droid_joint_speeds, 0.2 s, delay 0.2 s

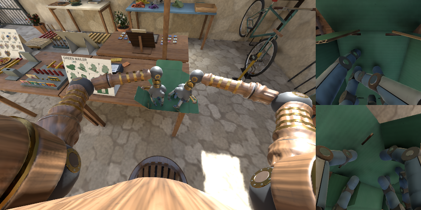R joints 46 77 -102 107 82 -66 -27, 633 -86 842, 0 33 -95, 2 95 33, 71, tips 0 -45 179, 45 0 179, 0 46 179, -46 0 179. L joints 35 71 -95 103 72 -87 -67, 627 55 832, -2 -6 -100, 72 69 -5, 0, tips 0 -27 161, 32 -5 190, -1 -37 191, -32 -4 189. Torso joints 309. Base. Camera 106 6 1541, 56 6 -83, 10 -99 0

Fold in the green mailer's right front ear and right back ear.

[0.31, -0.01, 0.00, 0.03, 0.18, 0.10, -0.35, 0.68, 0.000, -0.003, -0.001, 0.005, 0.000, -0.002, 0.000, 0.006, 0.000, -0.007, 0.000, 0.000, 0.00, 0.00, 0.00, 0.00, 0.00, 0.00, 0.00, 1.00, 0.000, 0.000, 0.000, 0.000, 0.000, 0.000, 0.000, 0.000, 0.000, 0.000, 0.000, 0.000, -0.002, 0.000, 0.000, 0.00]
